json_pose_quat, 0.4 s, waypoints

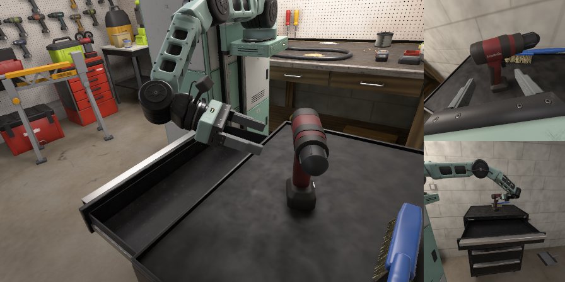R 547 -697 1124, 85 41 -34, 43 -90 0, 86. Camera 789 -1112 1396, -58 65 -50, 78 62 -9
{"arm": {"position": [0.547, -0.697, 1.124], "rotation": [0.129, -0.799, -0.181, -0.559], "gripper": 0.086}}

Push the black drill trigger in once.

{"arm": {"position": [0.595, -0.677, 1.104], "rotation": [0.130, -0.797, -0.189, -0.558]}}
